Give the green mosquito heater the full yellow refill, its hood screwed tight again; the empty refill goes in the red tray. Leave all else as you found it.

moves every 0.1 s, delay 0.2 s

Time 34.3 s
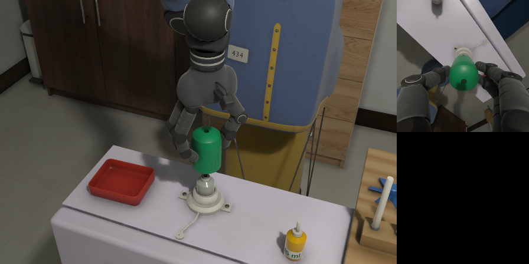C537 R503643436500600499407500464049t500463676i515536678m485536678e452530539

R544503502501518501500e516508480
R544509502500518500500
R541516502500516500500
R532529502500512500500
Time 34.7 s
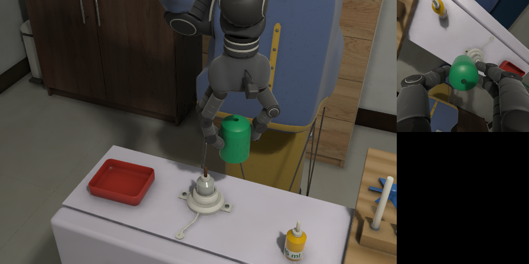C537 R519640437500600500401500489049t500463676i515536678m485536678e456533532

R521541501500508500500
R510546501
R504545501
R502537502499500499500
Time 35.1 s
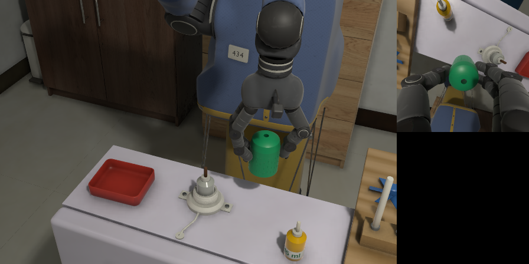C537 R532652438499600500400499508049t500463676i515536678m485536678e459540521

R501528502
R501518501
R501512501500500500500e501506494
R501505500
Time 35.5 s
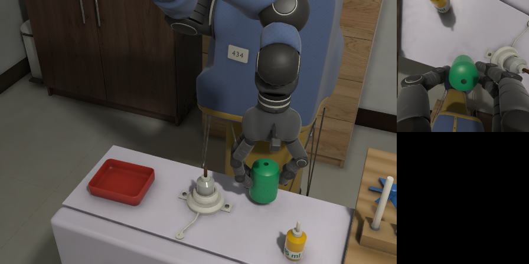C537 R533669438500600500400500509049t500463676i515536678m485536678e456548513

hold
hold
Rt500517496i500486497m500486497
Rt500506499i500495499m500495499
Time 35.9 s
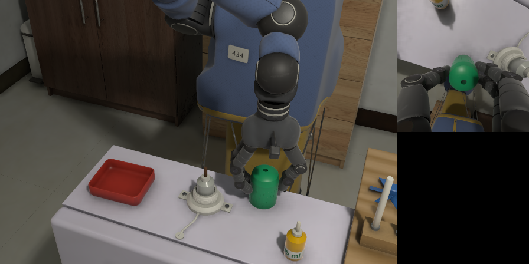C537 R533672438500600500400500509049t500463676i515535678m485535678e456549512

Rt500499500i500501500m500501500
R502499501t500498500i500502500m500502500
Rt500497500i500503500m500503500
Rt500496500i500504500m500504500
Rt500495500i500506500m500505500
Ri500504500
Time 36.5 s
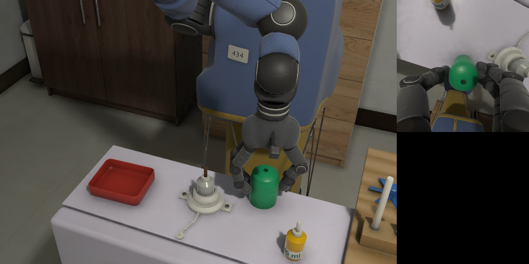C537 R533672438500600500400500509056t500460676i515538678m485538678e456549512

Rt500498500
hold
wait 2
R501488500500501500500t500499500i500501500m500501500
R500475500500503500500
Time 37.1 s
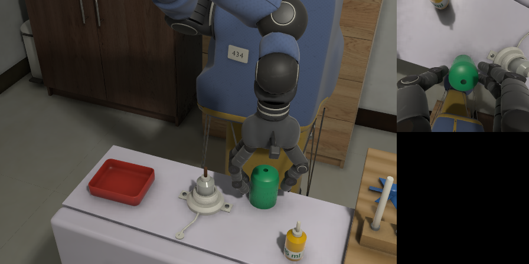C537 R533672438500600500400500509064t500456676i515543678m485542678e456549512

R498462501499504500500
R494457502497503500500
R478466503492498500500
R461483505487494500500
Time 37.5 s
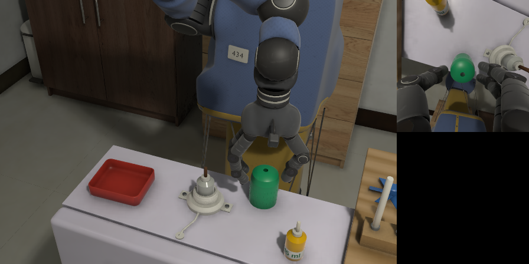C537 R532663438500600499401500512065t500455676i515543678m485543678e455545516

R452493505484491501500e452493538
R452498505484491501500e453496538
R458510503486492502500
R467523500488493502500
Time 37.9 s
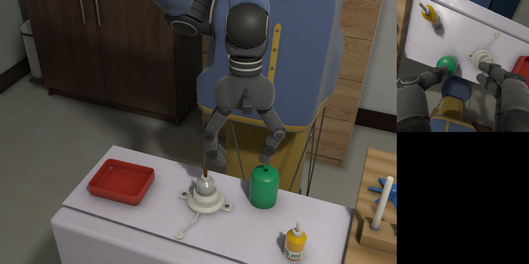C537 R517654439501598482400502505065t500455676i515543678m485543678e441540531

R481531497492496501500
R493531497
R501525497
R502516499500500501500e501506490
